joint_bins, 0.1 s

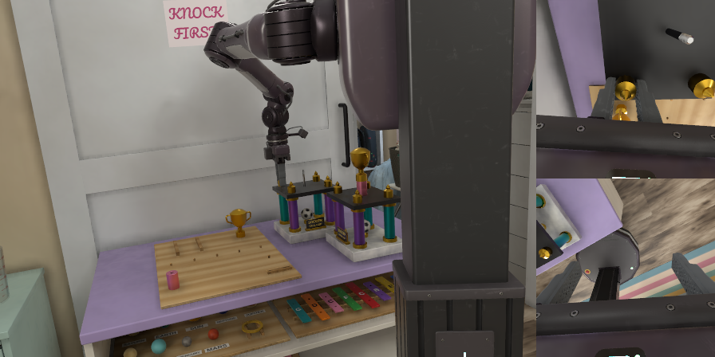R joints 120 46 -113 122 -79 17 163, 407 -177 335, 0 0 -100, 0 -100 0, 110. L joints 97 39 -126 70 -62 16 -129, 569 325 170, 0 -1 -100, -95 -31 0, 23. Torso joints 817. Base. Camera -740 181 459, 97 14 -21, 12 -99 -9

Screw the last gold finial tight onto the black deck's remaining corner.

128 128 128 128 128 128 128 255 128 128 127 128 128 128 124 89 128 128 128 128
